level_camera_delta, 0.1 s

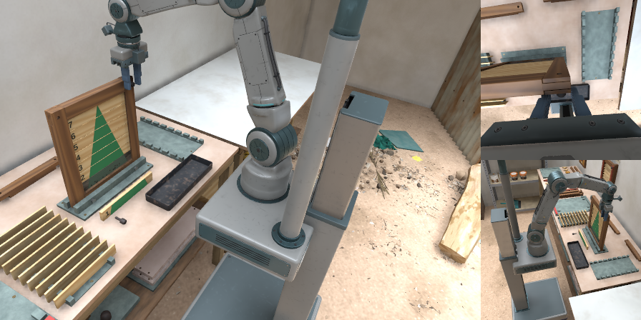R -292 484 1003, 0 100 0, 46 0 89, 36. Base. Camera 827, 6 60 80, 99 -10 0

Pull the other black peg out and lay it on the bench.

R500500500500501500464 B500500500
